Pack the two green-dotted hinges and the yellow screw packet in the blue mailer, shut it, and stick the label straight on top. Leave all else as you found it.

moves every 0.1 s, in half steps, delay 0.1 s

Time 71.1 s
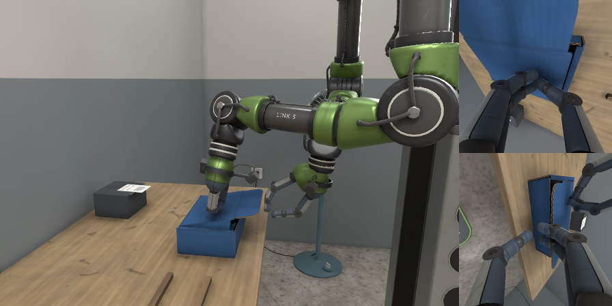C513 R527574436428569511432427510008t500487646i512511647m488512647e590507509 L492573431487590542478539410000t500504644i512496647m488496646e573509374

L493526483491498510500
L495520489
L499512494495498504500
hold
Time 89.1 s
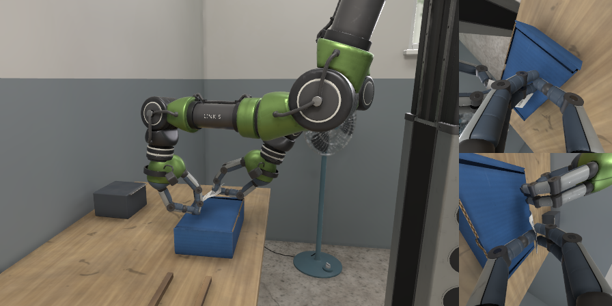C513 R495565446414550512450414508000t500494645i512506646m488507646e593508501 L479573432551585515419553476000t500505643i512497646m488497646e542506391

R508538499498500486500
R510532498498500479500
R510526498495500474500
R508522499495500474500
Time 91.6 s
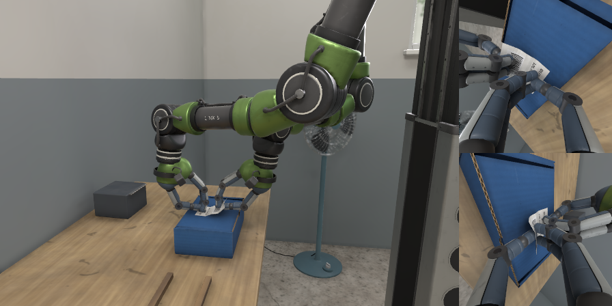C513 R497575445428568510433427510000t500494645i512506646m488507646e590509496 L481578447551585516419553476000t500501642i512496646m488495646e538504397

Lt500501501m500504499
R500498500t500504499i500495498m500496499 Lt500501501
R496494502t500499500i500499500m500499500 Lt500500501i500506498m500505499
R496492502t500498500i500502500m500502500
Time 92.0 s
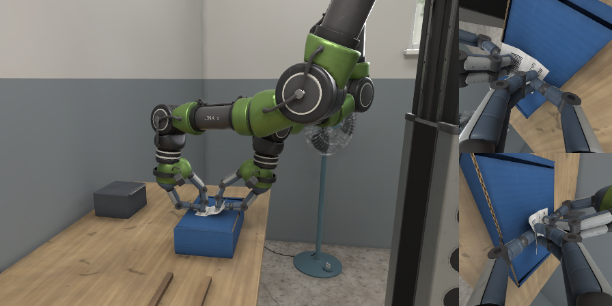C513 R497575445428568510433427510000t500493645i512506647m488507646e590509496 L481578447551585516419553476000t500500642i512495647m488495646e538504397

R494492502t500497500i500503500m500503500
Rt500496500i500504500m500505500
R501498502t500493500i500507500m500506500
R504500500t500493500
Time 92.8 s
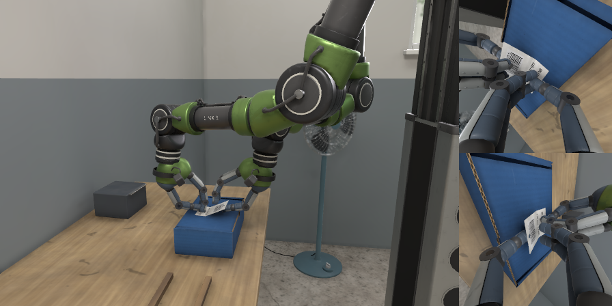C513 R496574445427568510433427510015t500482646i512514647m488514646e590509496 L481578447551585516419553476000t500500643i512494647m488494647e538504397

R511498500
R511498500t500501500
R511498500
R511498500t500502499
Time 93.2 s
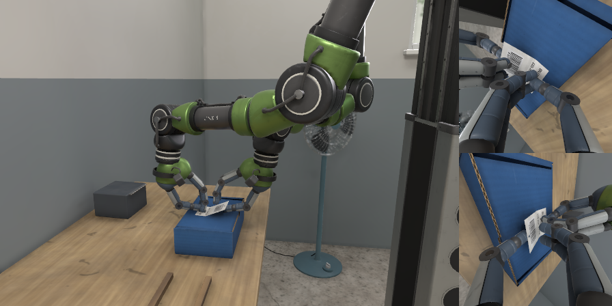C513 R497574445427568510433427510015t500482646i512514647m488514646e590509497 L481578447551584516419554476000t500500643i512494647m488494647e538504397

R511498500
R511498500t500502499
R511498500
R511498500
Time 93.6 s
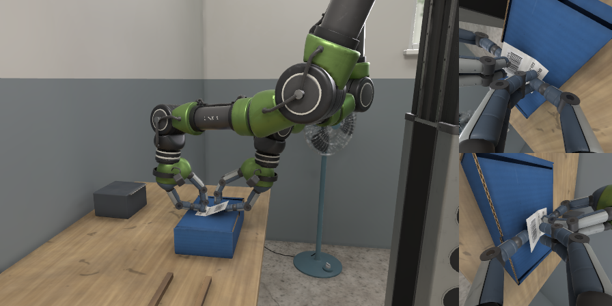C513 R497574445427568510433427510014t500484646i512514647m488514646e590509497 L481578447551584516419554476000t500500643i512494647m488494647e538504397

R511498500t500501499
R511498500
R513498499t500501499
R513498499
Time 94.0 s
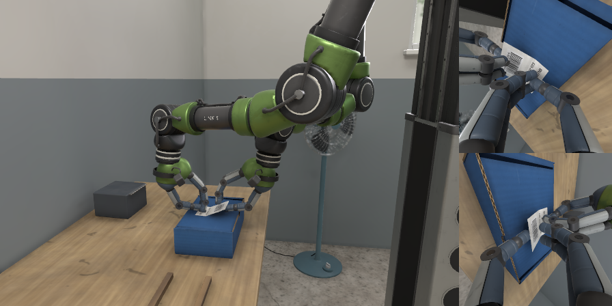C513 R498574445427568510433427510013t500484645i512514647m488514646e590509497 L481578447551584516419554476000t500500643i512494647m488494647e538504397

R513498499
R514498498
R514496498
R511496500
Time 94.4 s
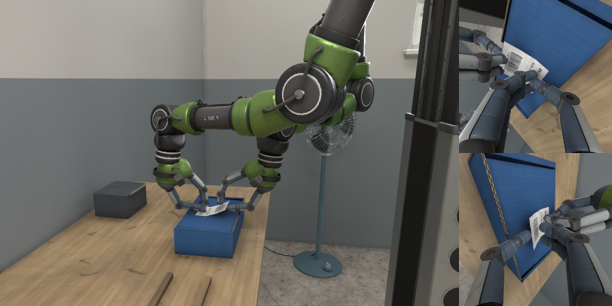C513 R500574445427568510433427510012t500485645i512514647m488514646e591509498 L481578447551584516419554476000t500500643i512494647m488494647e538504397

Rt500499501 L506516499
hold
hold
hold
hold
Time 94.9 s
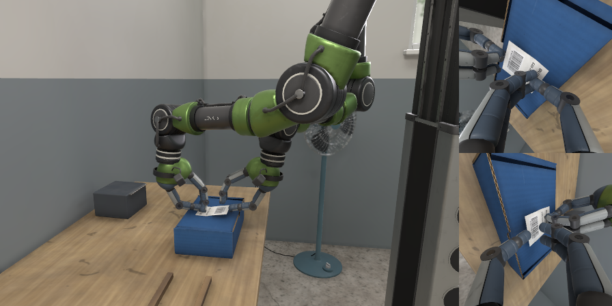C513 R501574445428568510433427510013t500484646i512514647m488514646e591509498 L481578447551585516419553476000t500500643i512494647m488494647e538504397

R498502501
hold
hold
R499500503
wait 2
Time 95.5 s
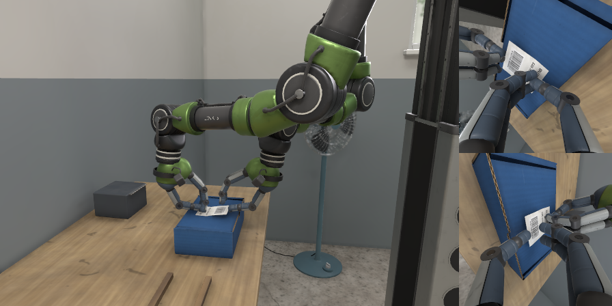C513 R500574445428568510433427510013t500484646i512514647m488514646e591509498 L481578447551585516419553476000t500500643i512494647m488494647e538504397

hold
R513498499 L506496499
R528496499 L511480500
R545488502 L533478496m500505498
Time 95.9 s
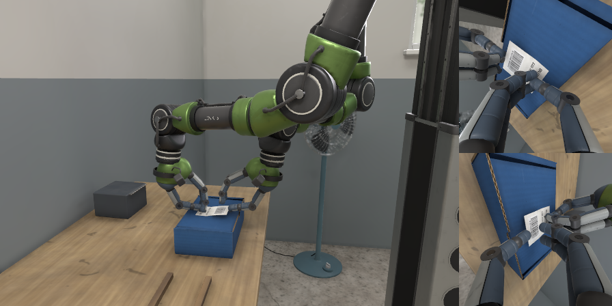C513 R501574445428568510433427510013t500484646i512514647m488514646e592509499 L481578447551585516419553476000t500500643i512495647m488495647e538504397

R556478513 L553484492t500501500i500503499m500503499
R561466539 L551502491t500499500
R558456569501500497500 L533516495t500498499i500504498m500504498
R553448597 L512522497
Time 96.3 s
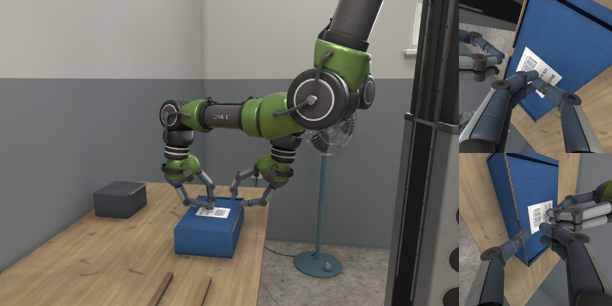C513 R508571447428568510433427510013t500484646i512514647m488514646e596507505 L487576446551585515419553475000t500503644i512496647m488496647e544507394

R549442612500500496500 L502524499
R547440619 L498516501t500496499i500505498m500505498
R545442614499500498500 L500510500t500499500m500505498
R532460580 L503494501
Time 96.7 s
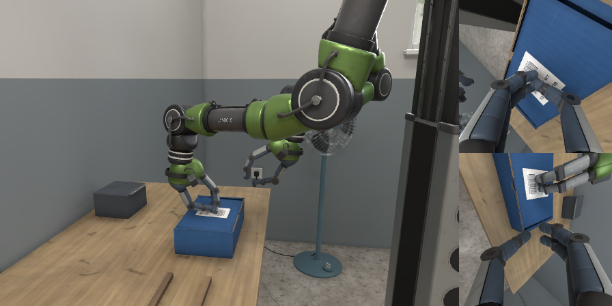C513 R517562464429570510431429510013t500484646i512514647m488514646e612501513 L488578446551585515419553476000t500500643i512495647m488495647e544506394

R518478540 L506478499t500501500
R506492513502500499500 L527476497t500501501i500504499m500504499
R501498502 L544484492t500499500i500503499
L544504492i500503498
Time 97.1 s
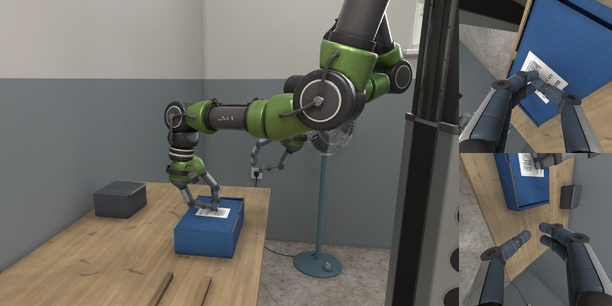C513 R521557475430571509430429510013t500484646i512514647m488514646e624497512 L489576446551585515419553476000t500503644i512497647m488496646e546507393

L528518494t500499500i500502499m500502499
L512524497
L504522498i500503498m500503498
L500516500t500500499i500502499m500502499
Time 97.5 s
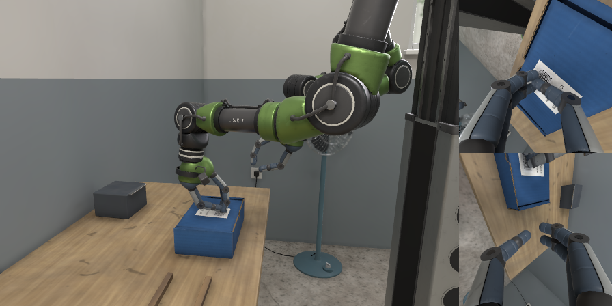C513 R521556475430571510430429510013t500484646i512514647m488514646e623497512 L495578445551585515419553476000t500503644i512496647m488496647e550508391

L502510499t500501500i500503498m500503498
L502492499t500499500i500507498m500506498
L502476499t500500501
L502474499i500505498m500505498
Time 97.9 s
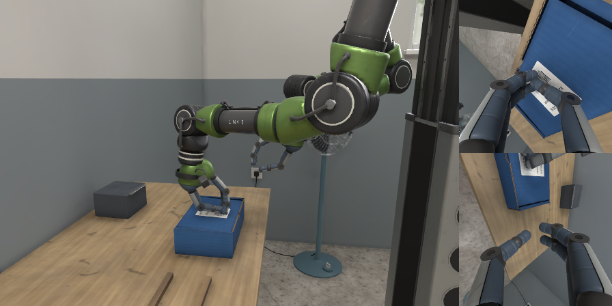C513 R521557475430571510430429510013t500484646i512514647m488514646e623497512 L495578445551585515419553476000t500501643i512495647m488495646e550508391

Lt500501500i500502498m500502499
Lt500501500i500501499
Lt500499500i500503499m500503499
Lt500496499i500505498m500505498
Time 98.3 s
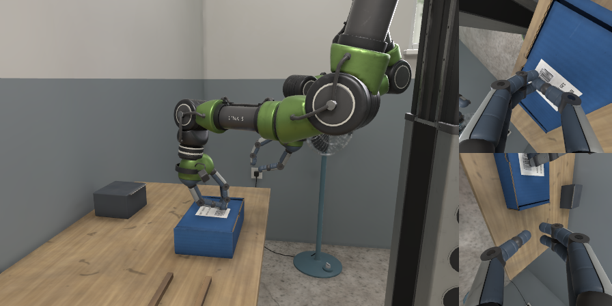C513 R521557475430571510430429510013t500484646i512514647m488514646e623497512 L495575445551585515419553475000t500503644i512496647m488496647e550508390

R502500499
Lt500499500i500502499m500502499
Lt500502501i500500499m500501500
Lt500503501m500500499
Lm500500499
Lt500501500m500501499
Li500502500
Lt500500499
L502500499i500502499m500502499
hold
Ri500501500m500501501
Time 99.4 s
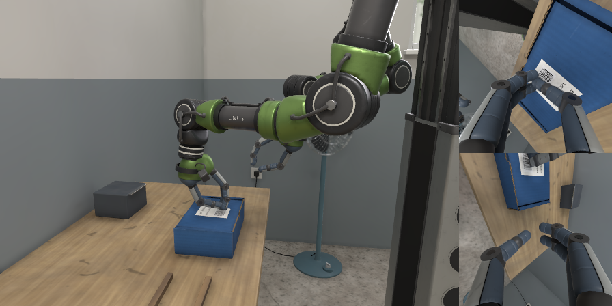C513 R521557475430571510430429510013t500484646i512514647m488514646e623497512 L495575445551585515419553475000t500503644i512496647m488496646e550508390

R505494507t500491500i500509500m500510501 L503484497t500507504i500494503m500494503
R508484518t500483500i500518500m500518500 L503458492t500535509i500469508m500471507
R513476529t500476500i500524500m500524500 L507438471t500559505i500445504m500449505
R513470536t500474500i500527500m500527500 L512432442t500556499i500446499m500447500
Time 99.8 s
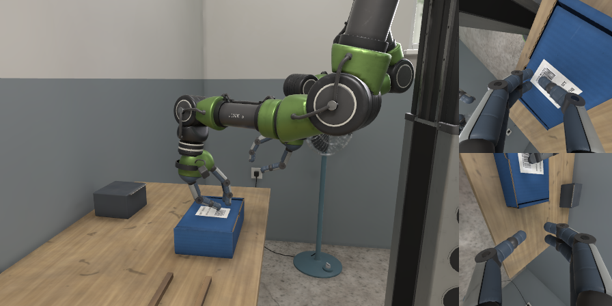C513 R522555477430571510430429510036t500473646i512526647m488526647e625496512 L495572444551585515419553476026t500523651i512479653m488480652e551508390

R517470539t500473500i500528500m500528500 L519434413t500541493i500460494m500458495
R515468539t500474499i500528499m500527499 L522436395i500476493m500474493
R515470539t500473499i500523500m500523500 L524438385
R512470538m500514500 L523440381i500494498
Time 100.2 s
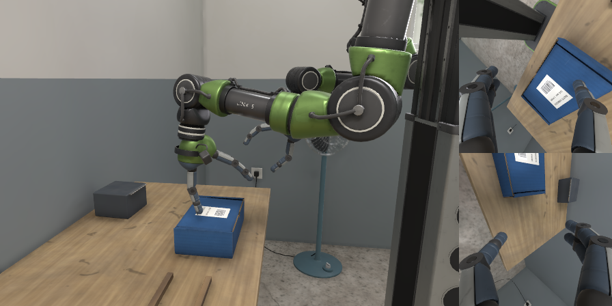C513 R524550483430571510430429510103t500440646i512559647m488559647e632493506 L497560430551585516419553475126t500573646i512430648m488430648e557510384

R512470538i500511499m500511499 L523440381m500497499
R512470538 L523440383
R510476533 L520452406
Ri500501500 L513470444
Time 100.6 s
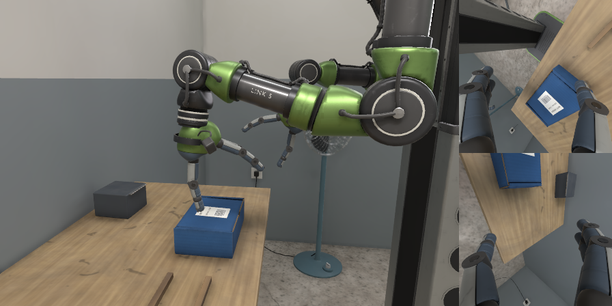C513 R526545490430571510430429510126t500425645i512573646m488573647e638491496 L501550410550585516419553476126t500575645i512426647m488426646e566510379

hold
R501498502
L500500500
L500500500500500500500
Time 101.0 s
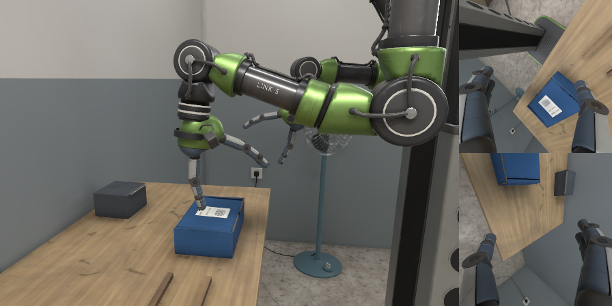C513 R526544491430571510430429510126t500425645i512574646m488574646e639490491 L502548406551585516419553476126t500575645i512426647m488426646e569510379

hold
hold
hold
hold
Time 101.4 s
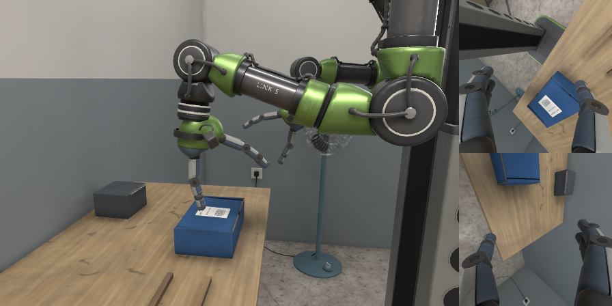C513 R526544491430571510430429510126t500425645i512574646m488574646e639490492 L502548406551585516419553476126t500575645i512426647m488426646e569510379

hold
hold
hold
hold
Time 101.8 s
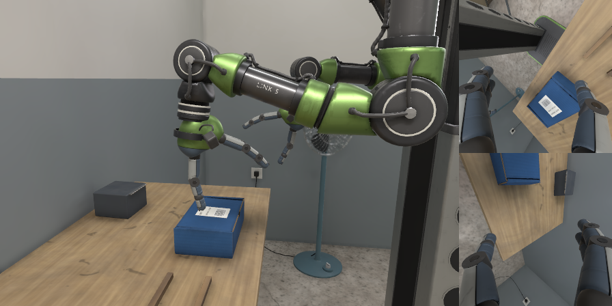C513 R526544491430571510430429510126t500425645i512574646m488574646e639490492 L502548406551585516419553476126t500575645i512426647m488426646e569510379

hold
hold
hold
hold
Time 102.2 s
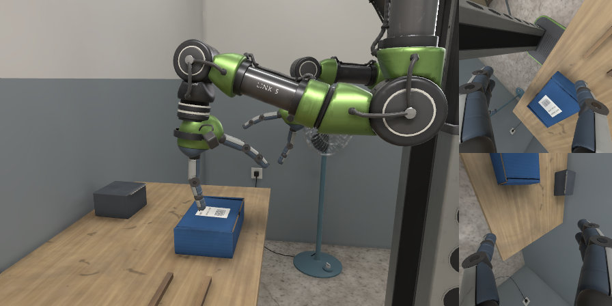C513 R526544491430571510430429510126t500425645i512574646m488574646e639490492 L502548406551585516419553476126t500575645i512426647m488426646e569510379

done
